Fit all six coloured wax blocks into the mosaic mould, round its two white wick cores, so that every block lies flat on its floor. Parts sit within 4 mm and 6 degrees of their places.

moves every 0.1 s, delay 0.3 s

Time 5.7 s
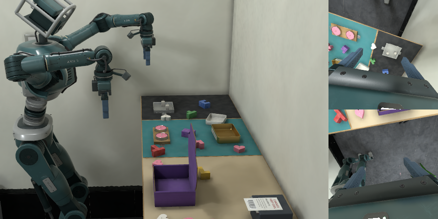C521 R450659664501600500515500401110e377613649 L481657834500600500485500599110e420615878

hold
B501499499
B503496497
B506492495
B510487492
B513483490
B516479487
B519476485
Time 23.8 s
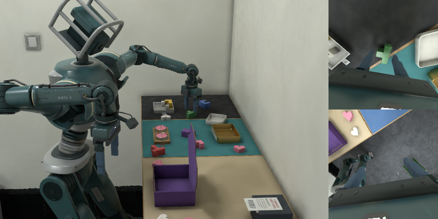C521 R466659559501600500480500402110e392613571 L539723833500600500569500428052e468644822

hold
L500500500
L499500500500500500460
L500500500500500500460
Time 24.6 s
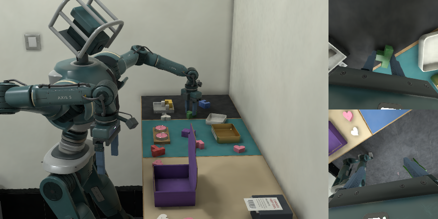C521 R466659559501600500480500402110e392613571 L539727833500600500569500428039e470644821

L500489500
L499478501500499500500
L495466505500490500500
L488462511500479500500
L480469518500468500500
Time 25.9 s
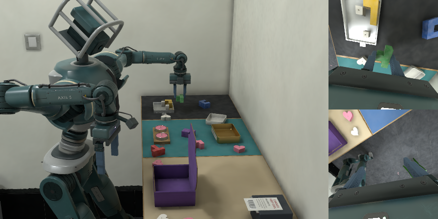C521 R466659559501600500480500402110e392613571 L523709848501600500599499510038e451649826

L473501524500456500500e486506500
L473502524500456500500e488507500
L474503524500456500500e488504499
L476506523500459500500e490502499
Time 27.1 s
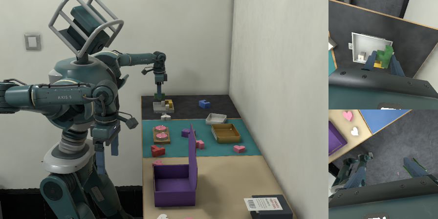C521 R466659559501600500480500402110e392613571 L497715872501600499493501600038e438653825

L499508499
L499509499
L500507499
L500507500
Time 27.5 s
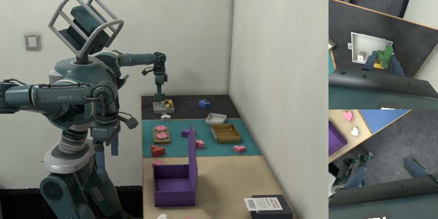C521 R466659559501600500480500402110e392613571 L497716872501600500493500600038e438653825

L500509500
L501511500
L500513500
L500512500
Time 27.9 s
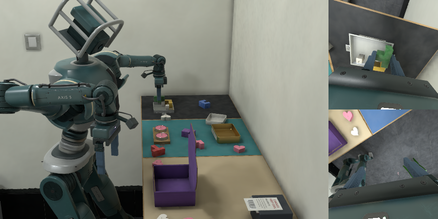C521 R466659559501600500480500402110e392613571 L496720872501600500493500600038e437654825

L500509500
L500505500
hold
hold
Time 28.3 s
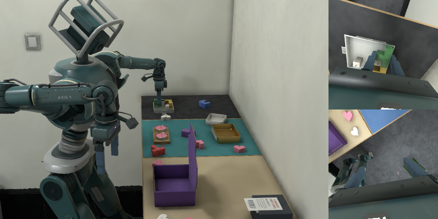C521 R466659559501600500480500402110e392613571 L496725872501600500493500600038e438654825

L500501500500500501510
L500501500500500501506
L500500500500500500500
hold
hold
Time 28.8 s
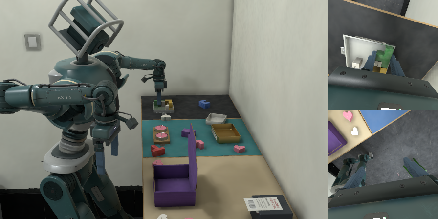C521 R466659559501600500480500402110e392613571 L496726872501600500493500600041e439654825

hold
L501489500
L501475500e494500499
L500459496500503500500e489498499
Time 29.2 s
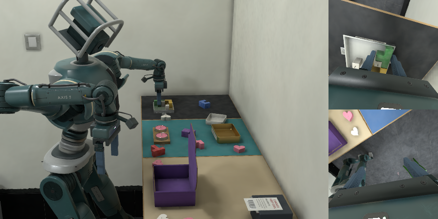C521 R466659559501600500480500402110e392613571 L496726872501600500493500600044e439654825

L500452488500509500503e486497499
L500463470501524501500e480498498
L501481451502539502505e474500496
L500495441502547503500e474503495
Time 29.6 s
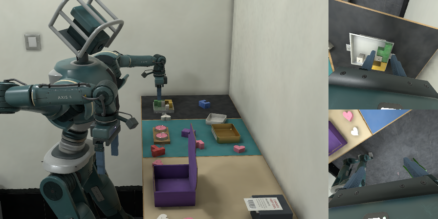C521 R466659559501600500480500402110e392613571 L497716871501600500495500600044e437654825

L500500438501549503500e481502496
L500502438500549503500e487500497
L501502437500549504505e490498498
L501502437500549504500e498495500
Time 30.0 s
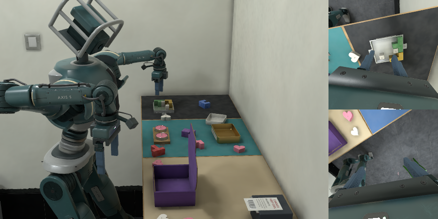C521 R466659559501600500480500402110e392613571 L497706854500600503541497591049e427654824

L501502437499548504500e503496501
L500502437499548505500e509494503
L500502437499549505505e517494504
L500502437499549506500e523494506
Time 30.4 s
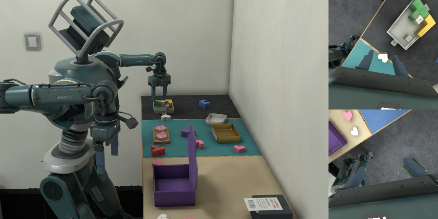C521 R466659559501600500480500402110e392613571 L497706829498600506590499544054e423653823

L501502438499548506500e533492506
L501502438498548506500e543492504
L501502438498548506504e549492503
L501501438498548507500
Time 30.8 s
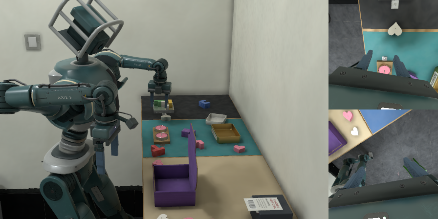C521 R466659559501600500480500402110e392613571 L497707803496600509597506476059e429650825

L501501439498547507503
L500502439498547507500
L500502438497547507500
L501501438497547508500
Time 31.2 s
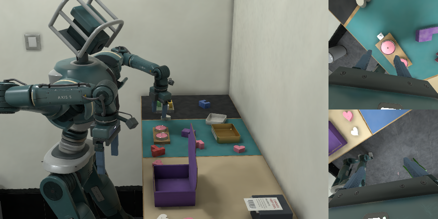C521 R466659559501600500480500402110e392613571 L498708777493599511558513420063e450647826

L501501439497547508505e574491453
L501502439497547509500e568492446
L501503440497546509500e560494439
L501510443496543508500e548501439
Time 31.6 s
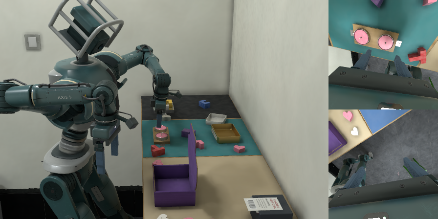C521 R466659559501600500480500402110e392613571 L498708752491599514493513401066e482642816

L501517451496537507500
L501522468498524505500
L501520484498512502500
L500514495
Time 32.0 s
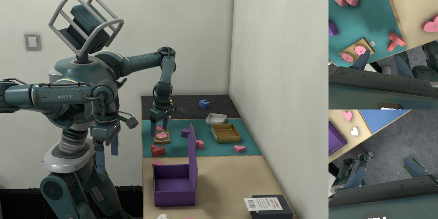C521 R466659559501600500480500402110e392612571 L498710727489598517432505427071e508640792

hold
L501501500500500500500
hold
hold
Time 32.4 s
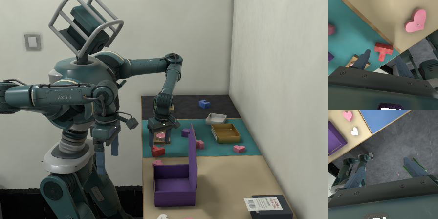C521 R466659559501600500480500402110e392613571 L498718718488598517417500445071e514645781

L500506500500499500500
L500512499
L500515499501499500500
L501515499
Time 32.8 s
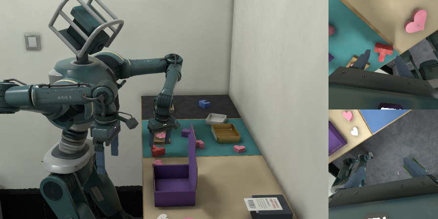C521 R466659559501600500480500402110e392613571 L499718718488598517417500445071e514645781

L500514500
L500511500
L500506500
L500502500
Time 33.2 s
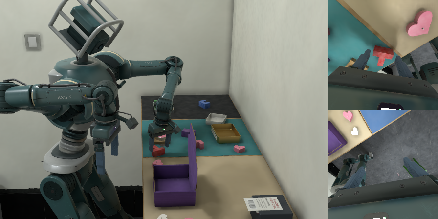C521 R466659559501600500480500402110e392613571 L499724718488598518417500444071e514648780

hold
L500500500499500500460
L500500500499500500460
L500500500500500500460
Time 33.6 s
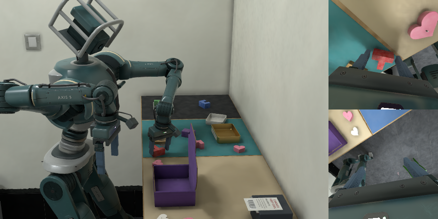C521 R466659559501600500480500402110e392613571 L499727718488598518417500444071e514650779

L500500500500500500460
L500500500500500500490
L500500500500500500490
L500500500500500500490
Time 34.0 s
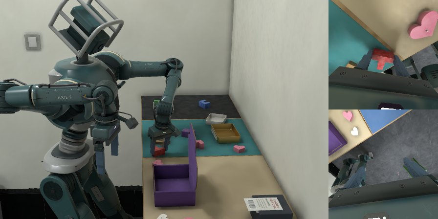C521 R466659559501600500480500402110e392613571 L499727718488598517417500444058e514650780

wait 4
L500489500
L500477502
L501464510
L502459522501502500500
L503467540501504500500e475479543
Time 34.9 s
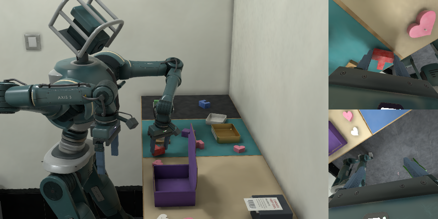C521 R466659559501600500480500402110e392613571 L499724718488598517417500444058e514649780

Re500500500 L504480555500506500500e461486555
L504491564500507501500
L505497567501507500500
L504501567501507500500
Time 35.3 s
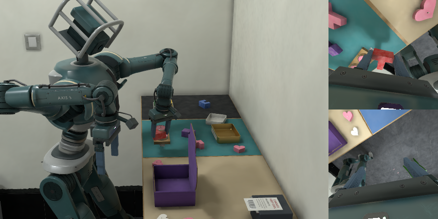C521 R466659559501600500480500402110e392613571 L500710730489598517415500447058e508641791

L504500567501508500500
L505500567501508500500
L505500567501507500500
L505500567501507500500
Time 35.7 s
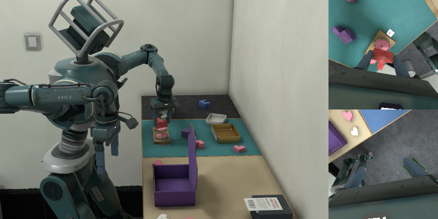C521 R466659559501600500480500402110e392613571 L501708757491598518410500456058e484641815

L505501568501507500500e443511508
L505501568501507500500e452511503
L505500567501507500500e461509500
L506499567501507500500e469505499
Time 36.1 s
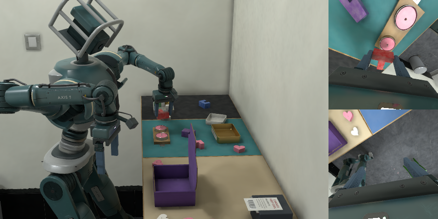C521 R466659559501600500480500402110e392613571 L503708784493598518406500465058e455645825

L506500567501507500500e478505498
L505500568501507500500e486503498
L505500568501507500500e491500499
L505500568502507500500e499498500
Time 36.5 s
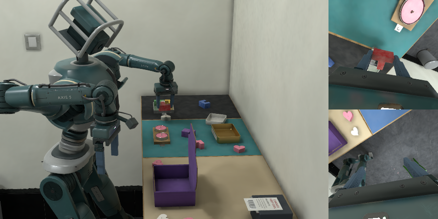C521 R466659559501600500480500402110e392613571 L505708812495598519403500475058e437649826

L506501566502507500500e505498501
L505505561501507500500e509499501
L505508552501506500500e511499501
L504513536501504500500
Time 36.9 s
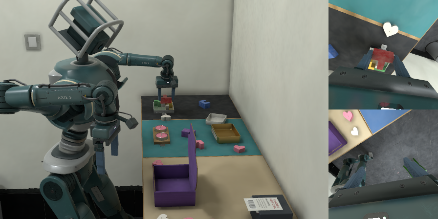C521 R466659559501600500480500402110e392613571 L506708840497598520401500485058e433650825

L503515520
L502510508501501500500
hold
hold
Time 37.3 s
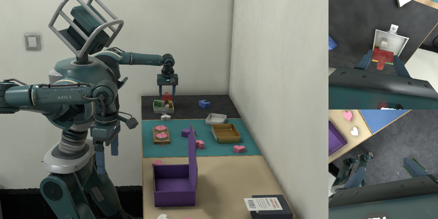C521 R466659559501600500480500402110e392613571 L508713858498598520400500492058e436649826

hold
hold
hold
L501500500
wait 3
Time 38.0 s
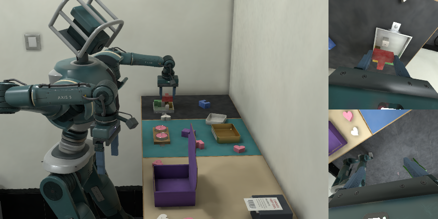C521 R466659559501600500480500402110e392613571 L508714859498598521400500492058e438649826

L499504499
L499508498499500499500
L499510498
L500509499
L500509500
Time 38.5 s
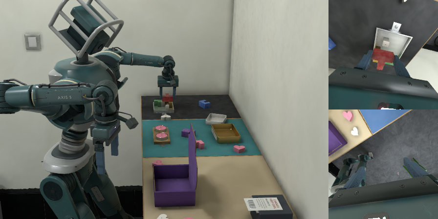C521 R466659559501600500480500402110e392613571 L508715859498598521400500492058e438649826

L500509500
L500512499
L500514499
L500513499
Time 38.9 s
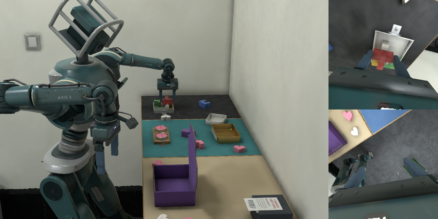C521 R466659559501600500480500402110e392613571 L508719859499598521400501492058e438649826

L500510499
L500505499
hold
hold
